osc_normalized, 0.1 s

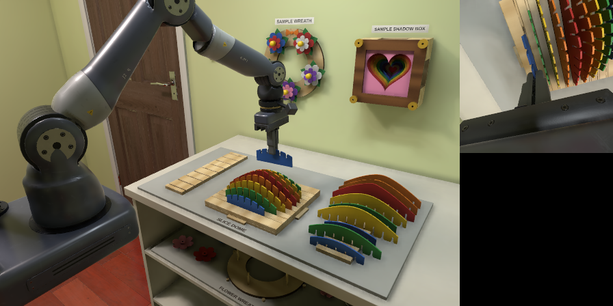R 595 -170 139, 0 -6 -100, -100 0 0, 2. Base. Camera -189 -678 518, 70 61 -38, 64 -77 -5

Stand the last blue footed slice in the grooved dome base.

[0.008, -0.023, -0.087, 0.000, 0.000, 0.000, 1.00, 0.000, 0.000, 0.000]
